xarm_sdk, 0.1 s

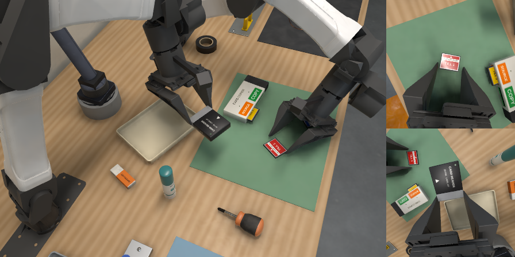R 273 -6 900, 32 -13 -94, -45 -89 -3, 54. L 447 51 816, -31 -45 -84, -82 57 0, 54. Camera 452 -402 1417, -27 54 -80, 92 40 -3
right.set_servo_cartesian([273.4, -6.1, 900.4, -178.3, -20.0, -27.2])
right.set_gripper_position(611)
left.set_servo_cartesian([447.2, 51.1, 816.0, 179.7, -33.2, -124.5])
left.set_gripper_position(611)

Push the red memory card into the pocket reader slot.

right.set_servo_cartesian([273.4, -6.0, 900.4, -178.3, -20.0, -27.3])
right.set_gripper_position(498)
left.set_servo_cartesian([446.1, 51.6, 817.0, 179.2, -33.2, -124.2])
left.set_gripper_position(612)
